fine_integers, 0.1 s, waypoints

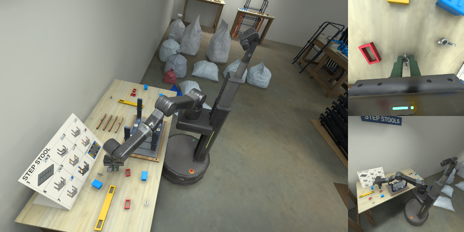R 495 605 14, 0 0 -100, 98 22 -1, 15. Base. Camera 225 1137 1047, -1 -73 -68, -98 -13 16
49460,60525,1407,-19641,-24511,108,1481,0,0,0

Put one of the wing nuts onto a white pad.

49463,60529,1449,-19634,-24503,94,0,-12,28,0
